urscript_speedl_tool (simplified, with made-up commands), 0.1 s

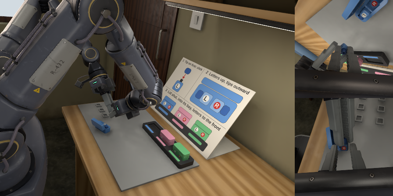R -63 423 720, -49 71 50, 72 1 70, 24. L -80 418 740, 49 71 -51, 30 42 86, 11. Base. Camera 531, 6 43 90, 99 -13 0

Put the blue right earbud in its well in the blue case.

right: speedl(in_tool([0.000, 0.000, 0.000, 0.00, 0.00, 0.00]), a=5)
right: rq_move(214)
left: speedl(in_tool([0.000, 0.000, 0.000, 0.00, 0.00, 0.00]), a=5)
left: rq_move(238)
set_base([0.000, 0.000, 0.00])
